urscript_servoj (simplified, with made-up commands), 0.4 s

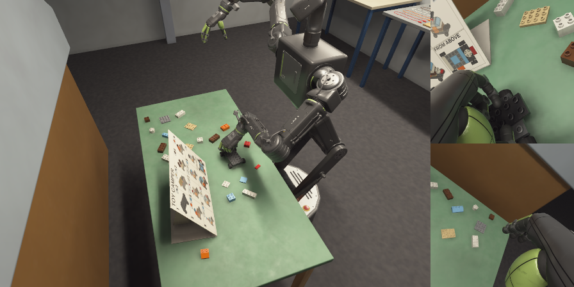R joints 40 123 -16 122 115 -64 20, 328 -398 1220, 0 0 -100, 100 0 0, 96, tips 15 -12 123, 21 106 124, 4 106 125, -13 107 122, -28 104 102. L joints 56 17 -102 103 17 -84 108, 392 -9 772, -2 -7 -100, -99 -12 3, 16, tips 18 -25 107, 18 -67 107, 7 -45 63, -10 -43 56, -22 -42 51. Torso joints 458. Base. Camera 696 921 1773, -17 -70 -69, -96 29 -5
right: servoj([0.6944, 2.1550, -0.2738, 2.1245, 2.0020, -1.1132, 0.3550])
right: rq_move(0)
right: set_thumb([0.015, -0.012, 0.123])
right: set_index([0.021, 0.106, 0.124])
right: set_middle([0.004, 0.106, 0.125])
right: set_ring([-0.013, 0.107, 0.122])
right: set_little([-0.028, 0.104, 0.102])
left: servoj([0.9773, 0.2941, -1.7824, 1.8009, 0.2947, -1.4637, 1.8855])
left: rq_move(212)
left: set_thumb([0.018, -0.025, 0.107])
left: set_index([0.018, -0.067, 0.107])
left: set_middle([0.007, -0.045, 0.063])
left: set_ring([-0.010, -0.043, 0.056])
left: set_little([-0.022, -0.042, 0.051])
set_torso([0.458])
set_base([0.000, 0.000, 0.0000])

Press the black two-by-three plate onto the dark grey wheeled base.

left: servoj([0.9937, 0.3024, -1.7617, 1.8377, 0.3193, -1.4975, 1.8708])
left: rq_move(149)
left: set_thumb([0.015, -0.007, 0.115])
left: set_index([0.016, -0.087, 0.116])
left: set_middle([0.007, -0.043, 0.069])
left: set_ring([-0.010, -0.042, 0.059])
left: set_little([-0.022, -0.040, 0.054])
